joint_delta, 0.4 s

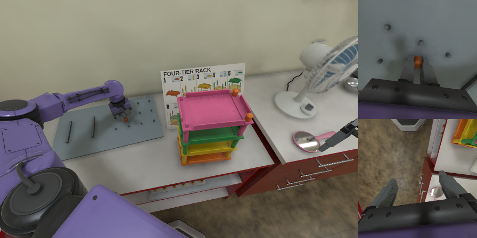R joints 154 56 50 117 89 112 -133, 401 -233 372, 0 0 -100, 56 83 0, 94. L joints 79 78 77 82 -67 -79 83, 465 532 31, 0 0 -100, -84 55 0, 19. Torso joints 831. Base. Head 27 51. Camera 119 34 691, 56 28 -78, 45 -89 0

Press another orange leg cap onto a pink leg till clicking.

L567549518625511395481481 B500500500
